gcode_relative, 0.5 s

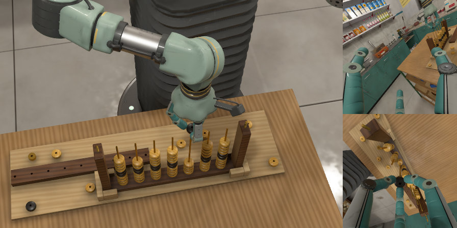R 526 -179 1065, 0 -1 -100, 38 -92 0, 21, tips 0 -18 146, 17 9 146, -16 9 146. L 463 328 1140, 67 -74 -7, -74 -67 -4, 142, tips 0 82 147, 71 -41 147, -71 -41 147. Camera 1042 -401 2013, -50 17 -85, 31 95 0

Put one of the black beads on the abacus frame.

T1 G91 G1 X0.0 Y-0.3 Z-29.1 A0.0 B0.0 C0.0 S6.1
